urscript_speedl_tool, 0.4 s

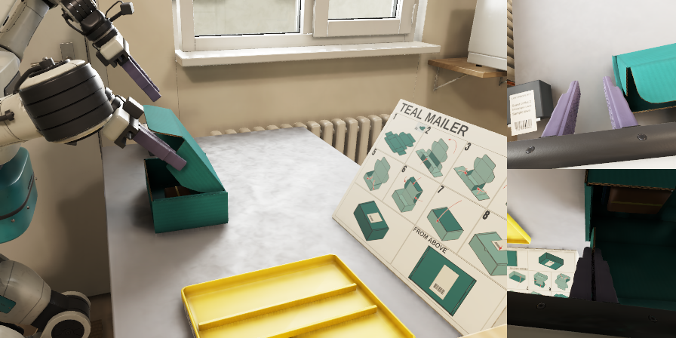R -154 346 849, 70 68 19, -22 -4 97, 2. L -253 264 1115, 54 82 22, 26 8 -96, 36. Base. Camera 500, 0 39 92, 100 0 0

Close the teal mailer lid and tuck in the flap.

speedl(in_tool([0.000, 0.000, 0.000, 0.00, 0.00, 0.00]), a=5) # right
rq_move(255) # right
speedl(in_tool([0.090, 0.068, -0.016, -0.65, -0.56, 1.14]), a=5) # left
rq_move(147) # left
set_base([0.000, 0.000, 0.000])
